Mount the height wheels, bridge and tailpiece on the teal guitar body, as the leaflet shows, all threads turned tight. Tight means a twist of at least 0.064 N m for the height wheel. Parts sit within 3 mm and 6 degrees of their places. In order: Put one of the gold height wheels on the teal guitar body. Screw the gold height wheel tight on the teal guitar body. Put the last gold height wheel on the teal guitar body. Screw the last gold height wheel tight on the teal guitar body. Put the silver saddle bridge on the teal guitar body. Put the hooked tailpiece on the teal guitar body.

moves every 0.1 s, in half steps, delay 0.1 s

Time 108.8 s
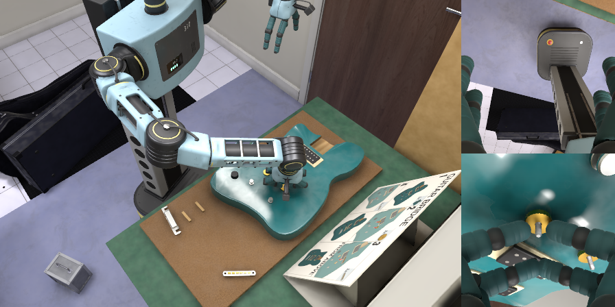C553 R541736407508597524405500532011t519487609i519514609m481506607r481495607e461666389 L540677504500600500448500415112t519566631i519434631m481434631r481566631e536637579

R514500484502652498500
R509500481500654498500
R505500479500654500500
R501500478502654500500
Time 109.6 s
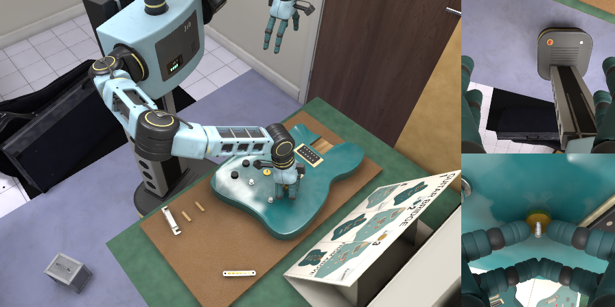C553 R544736399523597489546500589011t519487609i519514609m481506607r481495607e461656390 L540677504500600500448500415112t519566631i519434631m481434631r481566631e536637579

R489500493500572500500
R494500497
R496500501500514500500
hold
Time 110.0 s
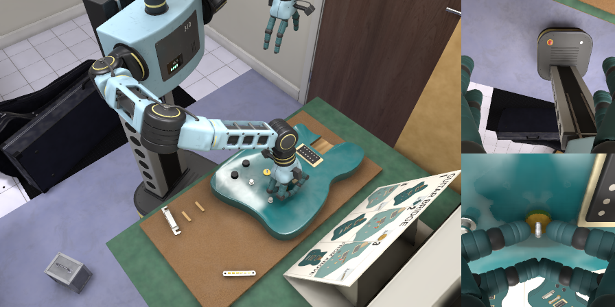C553 R543736397517597481577499564011t519487609i519514609m481506607r481495607e463655392 L540677504500600500448500415112t519566631i519434631m481434631r481566631e536637579

hold
hold
R498498502500496500500t500504497i500494496m500496497r500504497
R498496502500486500500t500501500i500501500m500501500r500501500
R503496508500446500500t500498500i500502500m500502500r500498500
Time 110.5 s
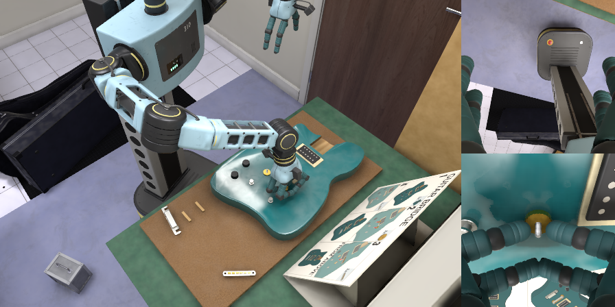C553 R543736397517597481577499564011t519487609i519514609m481506607r481495607e463655392 L540677504500600500448500415112t519566631i519434631m481434631r481566631e536637579

R506496513498404500500t500495500i500505500m500504500r500496500
R507498519500372500500i500503500
R505500520500358498500t500498500i500501500m500507501r500492501
R501500522500354498500r500492501
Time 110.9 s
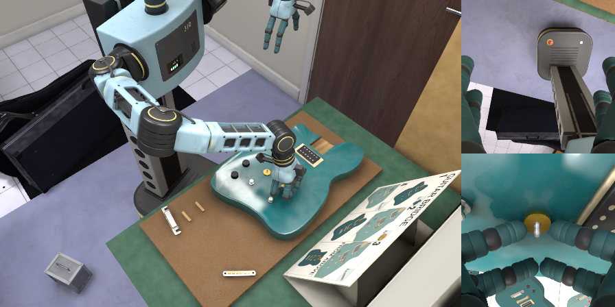C553 R544735400524597491535500594018t519483609i519517609m481510607r481491607e460657388 L540677504500600500448500415112t519566631i519434631m481434631r481566631e535637579

R497498523500352498500t500501500m500505501r500494501
R491498521500350498500m500503501r500496501
R487498520500350498500
R484498516500350498500
